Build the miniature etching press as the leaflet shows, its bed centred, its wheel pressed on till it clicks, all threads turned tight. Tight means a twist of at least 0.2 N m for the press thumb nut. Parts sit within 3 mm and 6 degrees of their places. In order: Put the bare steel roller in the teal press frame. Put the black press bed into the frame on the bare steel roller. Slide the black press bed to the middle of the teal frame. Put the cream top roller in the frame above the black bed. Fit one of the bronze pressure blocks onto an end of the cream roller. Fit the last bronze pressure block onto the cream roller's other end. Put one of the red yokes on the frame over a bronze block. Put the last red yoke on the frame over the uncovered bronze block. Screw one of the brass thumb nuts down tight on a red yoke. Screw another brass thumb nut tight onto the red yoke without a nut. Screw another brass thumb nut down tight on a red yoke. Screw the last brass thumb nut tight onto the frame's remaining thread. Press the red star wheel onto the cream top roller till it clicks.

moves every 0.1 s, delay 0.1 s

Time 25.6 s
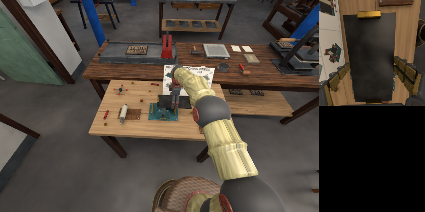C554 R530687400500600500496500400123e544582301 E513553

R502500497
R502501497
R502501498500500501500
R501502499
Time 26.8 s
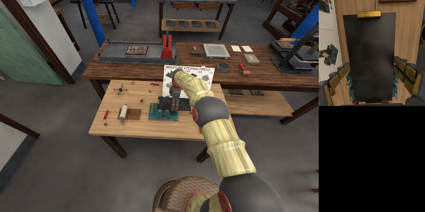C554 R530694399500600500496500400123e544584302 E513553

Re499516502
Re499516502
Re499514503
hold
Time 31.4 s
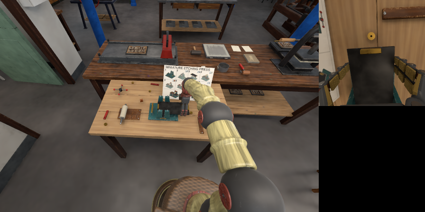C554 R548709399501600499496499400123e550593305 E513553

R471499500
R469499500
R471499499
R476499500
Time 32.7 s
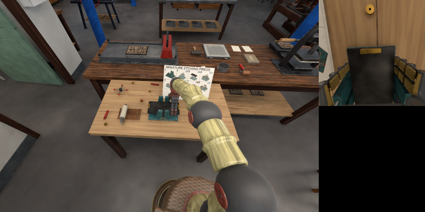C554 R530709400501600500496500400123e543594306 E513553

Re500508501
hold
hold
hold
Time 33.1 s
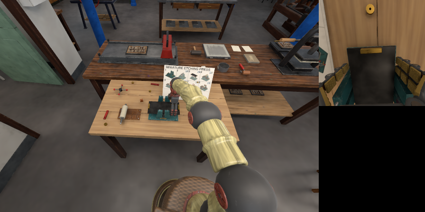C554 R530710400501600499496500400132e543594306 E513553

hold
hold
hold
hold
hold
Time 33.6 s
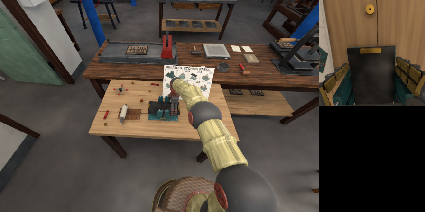C554 R530709400501600500496500400132e543594306 E513553

hold
R501489498
R501478499
R501466499
R501461498
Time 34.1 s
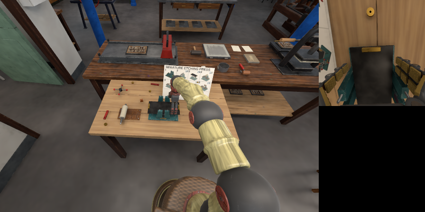C554 R530702399501600500496500400132e543590304 E513553

R501460499
R501463499
R500472499
R500481499
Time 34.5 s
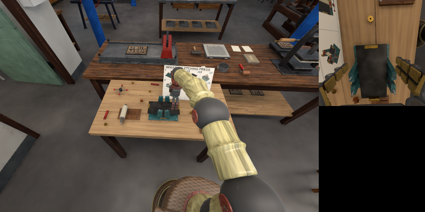C554 R530687400501600500496500400132e543583301 E513553

R501490499
hold
Re500509502
hold
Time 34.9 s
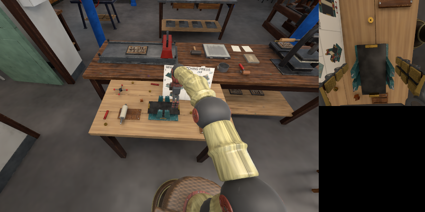C554 R530685400501600499496500400132e544582301 E513553

hold
hold
B500499506
B499497517
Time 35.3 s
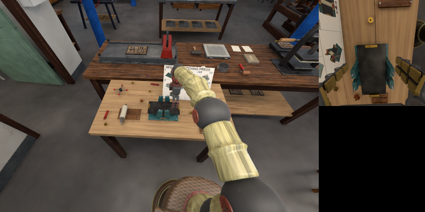C554 R530685400501600499496500400132e544583301 E513553

R500498498 B498495529
B498493539
B498491549
B498489559
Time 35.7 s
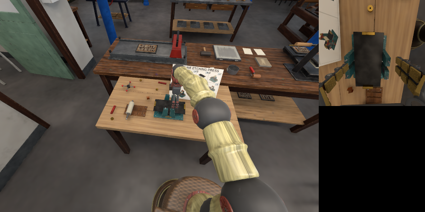C554 R530685400501600499496500400132e545583301 E513553

B497487566
B497486572
B497486575
B497486577
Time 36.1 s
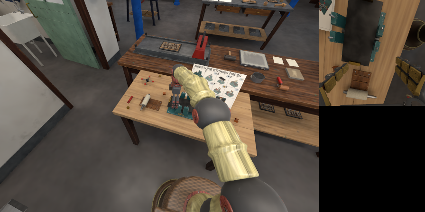C554 R530685400501600499496499400132e544583301 E513553

B497486577
B497486576
B497487572
B497488566
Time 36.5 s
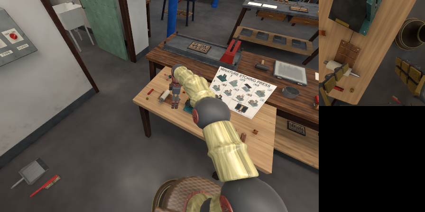C554 R530685400501600499496499400132e544583301 E513553

B497489559
B498491550
B498493540
B498495529
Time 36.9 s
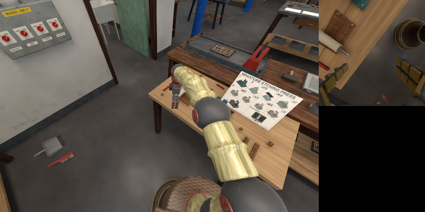C554 R530685400501600499496500400132e543583301 E513553

B499497517
hold
hold
B500500500
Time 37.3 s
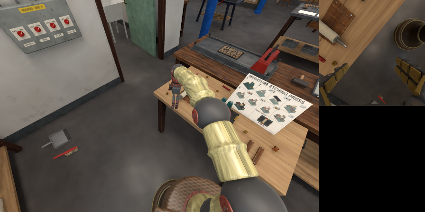C554 R530685400501600499496500400132e544583301 E513553

E488499
E462496
E429492
E399488
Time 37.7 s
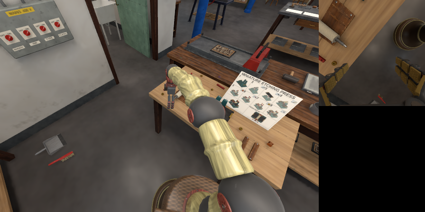C553 R508685402501600500509500400132e534583305 E506552

E383486
E384486
E403489
E436493
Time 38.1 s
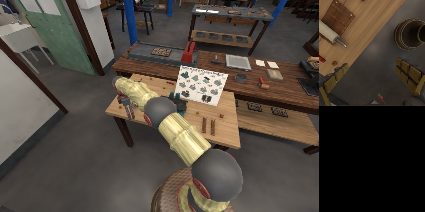C549 R427686384501600500554499416132e496584310 E478549

hold
hold
hold
hold
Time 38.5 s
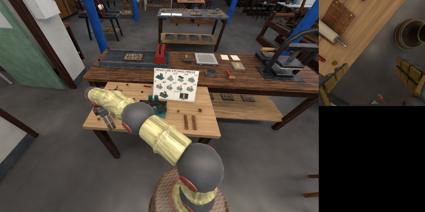C549 R410686374501600500563499423132e486585309 E471548

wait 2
R501496501500503501500
R500494504500507502500
R500494507499511503500
R500496509498514504500
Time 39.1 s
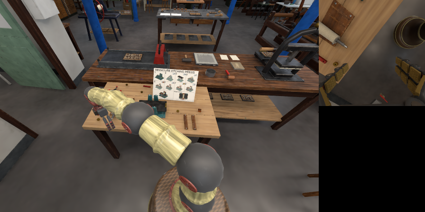C549 R410685375499600500558500418132e487584310 E471548

R499499510498516505500
R498501510498517505460
R499502511498517505460
R499503511497517505460
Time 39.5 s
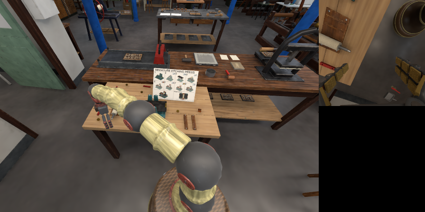C549 R408686380492600498536501407132e488585313 E471548

R499503511497517504500
R499503512498517504460
R499504511498517504460
R499503511498517504460
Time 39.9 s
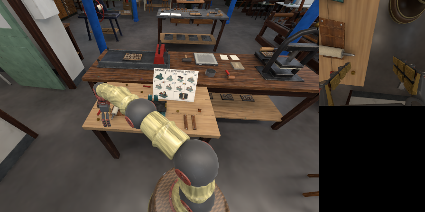C549 R407688385485599496510498401113e488587316 E471548

R499503512499518503460
R499503512499518503466
R499504512499518503500
R499503512499518502500
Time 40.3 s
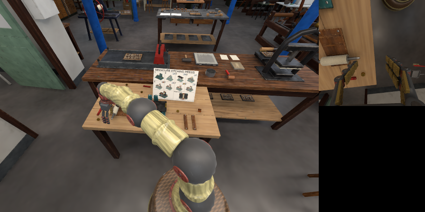C549 R406690390480598498483495402076e488589319 E471548

R499503512500518502500
R499503512500518502500
R499504511501518501500
R499503512501518501500
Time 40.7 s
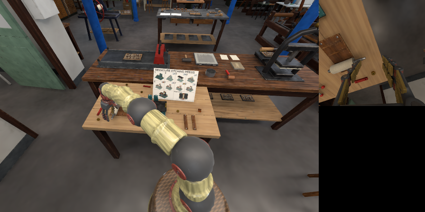C549 R405693396478597503457493410066e488590320 E471548

R499503512502518501500
R500504512503518500500
R499504511503517500500
R499503511504517500500
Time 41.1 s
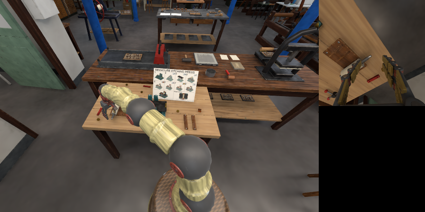C549 R404695401480597512434495425066e486592321 E471548

R499503512505518500500
R499503511505518501500
R499503511505517501500
R500502512506517500500
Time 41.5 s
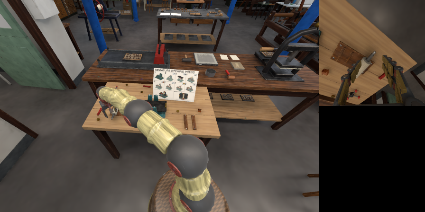C549 R403698406484596523416499445066e483594320 E471548

R500503512507517500500
R499503511507517501500
R500503510507517501500
R500502511508517501500
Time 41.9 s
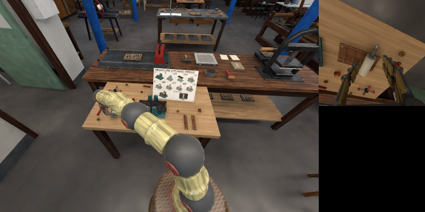C549 R402700412491593535405502468066e480598320 E471548

R500503511509516502500
R500503511509516502500
R500502510508515502500
R500502508507512502500
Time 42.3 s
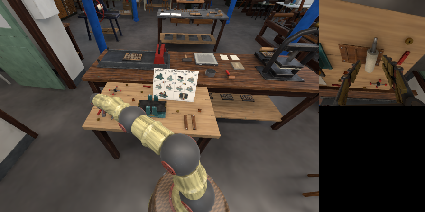C549 R401702417499588548400502493066e476604319 E471548

R501501506506509501500
R501499504505506501500
R502499501503503501500
hold
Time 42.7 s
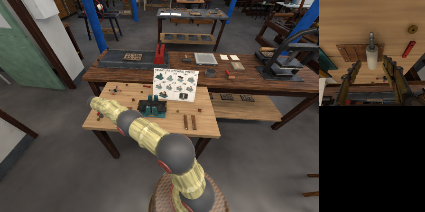C549 R401703420503584554400500505066e475607319 E471548

hold
Re497516502
Re497516502
hold
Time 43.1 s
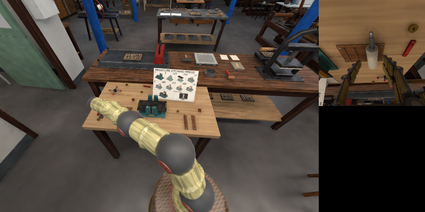C549 R401703420503584555400500506066e475609318 E471548

hold
R501506507
R501515514
R502522517
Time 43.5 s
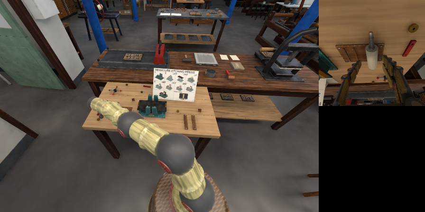C549 R400705422503584554400500506066e473612321 E471548

R502520516
R503517512
R502512508
R502506504
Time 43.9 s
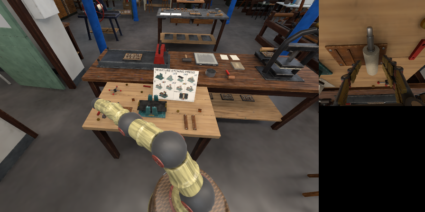C549 R401714428504584554400500506066e472619324 E471548

hold
hold
hold
R502498499500500500460
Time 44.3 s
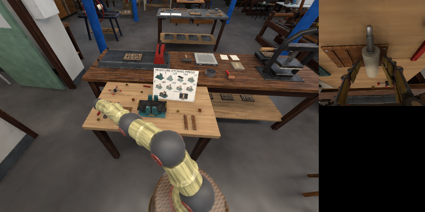C549 R401716429503584555400500506066e472619325 E471548

R502498500499500500460
R501498500500500500460
hold
hold
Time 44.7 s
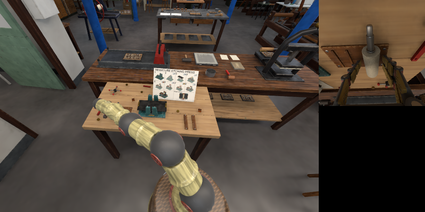C549 R401716429503584554400500506066e472620325 E471548

R502497499
R502498499500500501460
R502498499500500500460
R502498499500500500460
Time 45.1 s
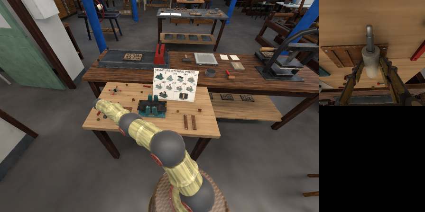C549 R401716429503584555400500506044e472620325 E471548

R503498499499500500460
R503498499499500500490
R503498499500500500490
R503498499500500500490
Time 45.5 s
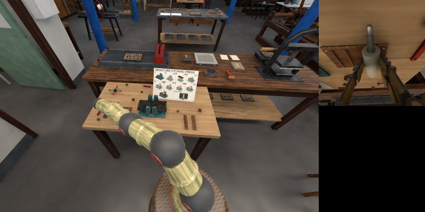C549 R401716429503584554400499506043e473619325 E471548

hold
R503498499500500499500
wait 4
R508490499
R515482500
R529472500
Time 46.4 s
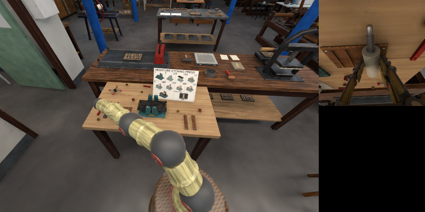C549 R402715428502584554400498506043e476617323 E471548

R542464500
R544463502
R545465502
R545469503
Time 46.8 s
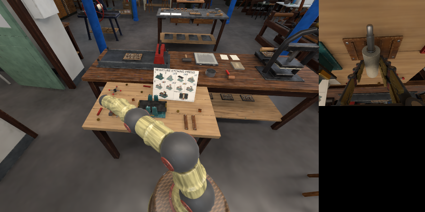C549 R418705429503584554400500506043e485603321 E471548

R546469503
R547469503
R548469503
R548469503
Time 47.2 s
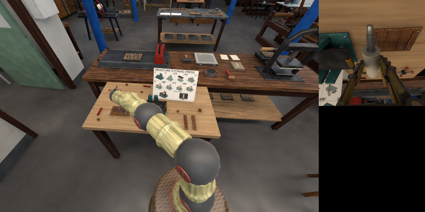C549 R439696430503584554400500506043e499592316 E471548

R548470502
R548470502
R549471502
R549473503
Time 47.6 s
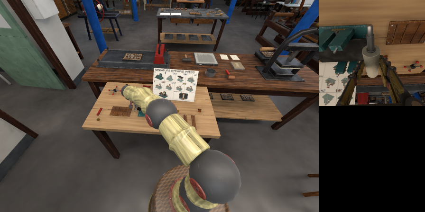C549 R459686431503584554400500506043e510582312 E471548

R549477503
R545488502
R539500501
R526508500
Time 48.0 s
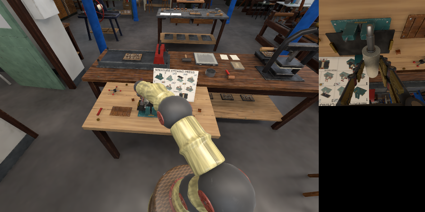C549 R479681432503584554400500506043e518577309 E471548

R514507500
R505501499
R502497498
hold
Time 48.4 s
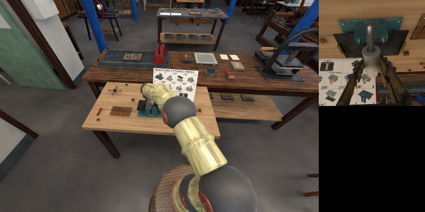C549 R485686433503584554400500506043e519578309 E471548

R500494498501500500500
hold
hold
R501495499501500500500
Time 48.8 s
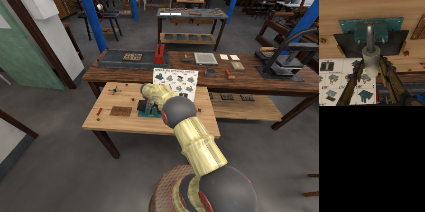C549 R485686433504584554400500506043e519578309 E471548

hold
R501496499
R500497500
R500499501500499501500
R500500500
